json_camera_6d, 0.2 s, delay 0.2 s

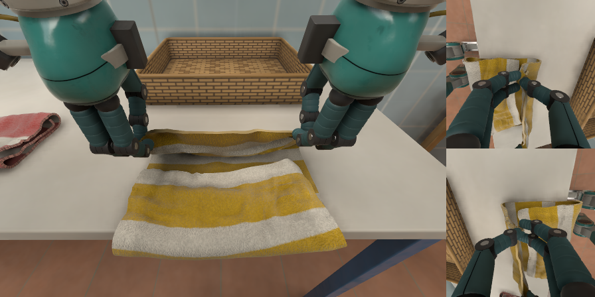R 111 -22 248, 0 55 83, 1 83 -55, 0, tips 0 -1 141, 12 6 145, -12 0 143. L -108 -14 244, -1 57 82, 0 -82 57, 0, tips 0 7 143, 12 -7 144, -12 -8 144. Base. Head 0 42. Camera 248, 0 -74 -67
{"right": {"position": [0.111, -0.022, 0.248], "rotation": [1.000, -0.010, 0.006, 0.012, 0.833, -0.553], "gripper": 0.000, "thumb": [0.000, -0.001, 0.141], "index": [0.012, 0.006, 0.145], "middle": [-0.012, 0.000, 0.143]}, "left": {"position": [-0.108, -0.014, 0.244], "rotation": [-1.000, -0.008, -0.011, 0.000, -0.824, 0.567], "gripper": 0.000, "thumb": [0.000, 0.007, 0.143], "index": [0.012, -0.007, 0.144], "middle": [-0.012, -0.008, 0.144]}, "base": [0.000, 0.000, 0.000], "head": [0.000, 0.735]}

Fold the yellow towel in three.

{"right": {"position": [0.111, 0.011, 0.240], "rotation": [1.000, -0.011, 0.005, 0.012, 0.851, -0.526], "gripper": 0.000, "thumb": [0.000, 0.015, 0.131], "index": [0.012, -0.011, 0.137], "middle": [-0.012, -0.011, 0.137]}, "left": {"position": [-0.108, 0.018, 0.237], "rotation": [-1.000, -0.008, -0.011, 0.000, -0.843, 0.538], "gripper": 0.000, "thumb": [0.000, -0.012, 0.132], "index": [0.012, 0.008, 0.137], "middle": [-0.012, 0.007, 0.138]}, "base": [0.000, 0.000, 0.000], "head": [0.000, 0.734]}
